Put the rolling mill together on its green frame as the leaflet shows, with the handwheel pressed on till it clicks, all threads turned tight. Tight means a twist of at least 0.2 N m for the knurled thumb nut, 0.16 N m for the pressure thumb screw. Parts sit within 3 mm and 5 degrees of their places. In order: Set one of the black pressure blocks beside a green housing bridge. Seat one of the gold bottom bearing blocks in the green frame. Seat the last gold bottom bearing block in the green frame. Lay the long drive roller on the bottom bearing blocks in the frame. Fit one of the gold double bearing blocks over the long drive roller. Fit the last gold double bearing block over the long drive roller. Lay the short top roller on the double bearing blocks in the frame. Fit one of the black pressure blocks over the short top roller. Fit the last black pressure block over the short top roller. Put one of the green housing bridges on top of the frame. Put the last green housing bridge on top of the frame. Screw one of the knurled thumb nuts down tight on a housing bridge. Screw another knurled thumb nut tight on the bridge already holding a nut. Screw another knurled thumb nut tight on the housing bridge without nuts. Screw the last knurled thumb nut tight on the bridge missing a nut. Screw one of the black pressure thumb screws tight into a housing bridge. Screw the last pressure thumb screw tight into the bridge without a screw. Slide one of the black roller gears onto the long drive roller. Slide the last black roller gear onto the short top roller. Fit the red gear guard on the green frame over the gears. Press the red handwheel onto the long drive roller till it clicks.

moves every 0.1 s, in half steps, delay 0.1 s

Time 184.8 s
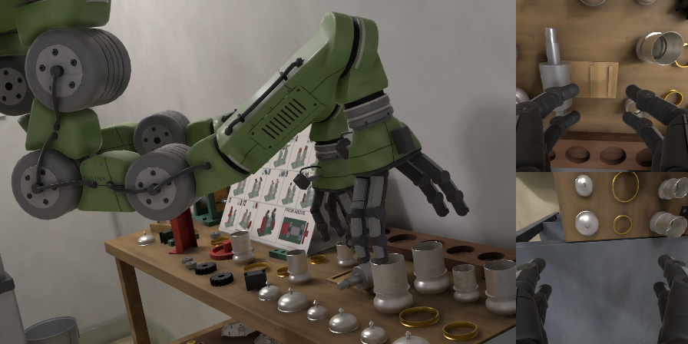C510 R543564456520598495584485552126t518426647i518574647m482574647r482426647e464538477 L530588547500600500446500584053t519535646i518465647m482465646r482535646e453529559

B500468499
B500477499
B500486500
hold
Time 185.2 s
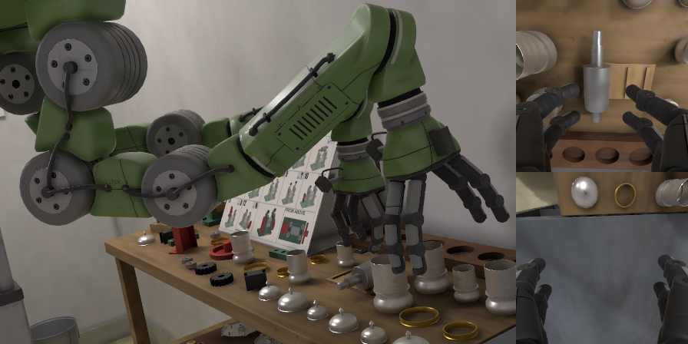C510 R551564443520598495584485552126t518426647i518574647m482574647r482426647e471538464 L537588535500600500447500585053t519535646i518465647m482465646r482535646e460529546

hold
hold
hold
hold
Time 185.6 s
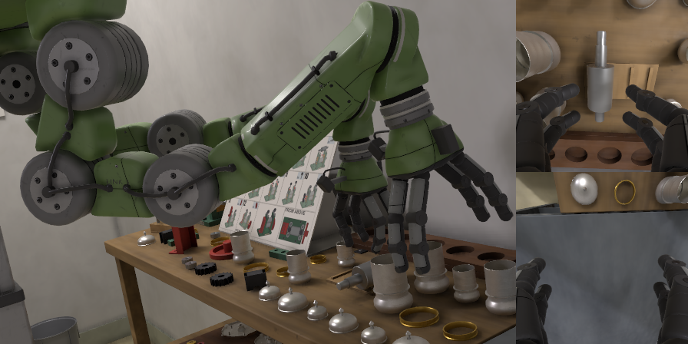C510 R551564443520598495584485552126t518426647i518574647m482574647r482426647e472538463 L537588534500600500446500584053t519535646i518465647m482465646r482535646e460529545

L500500493
L500500493
hold
R495496504
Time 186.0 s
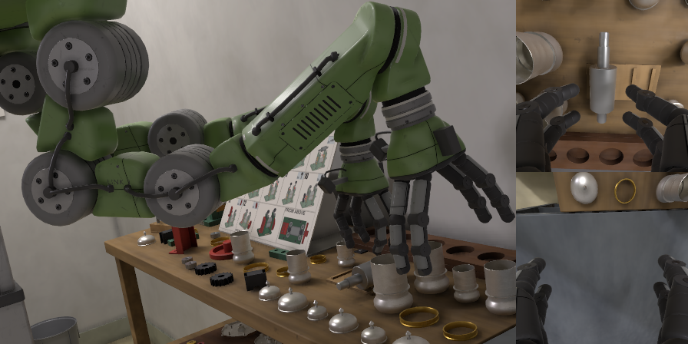C510 R551564442520598495584485552126t518426647i518574647m482574647r482426647e472538463 L538588533500600500447500584053t519535646i518465647m482465646r482535646e461529545

hold
hold
hold
hold
